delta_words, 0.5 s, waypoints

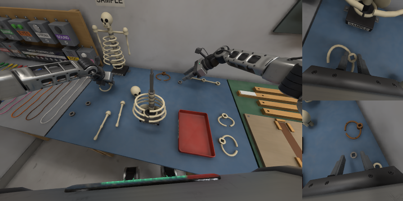R 213 408 501, -61 77 21, 33 0 94, 46. L -256 435 475, 7 86 50, 99 0 -13, 26. Base. Head -4 53. Camera 471, 0 80 60, 100 0 0

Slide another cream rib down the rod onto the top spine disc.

R right 0 L right 74 up 168 near 61 ccw 25 close 26 B500500500 E500500
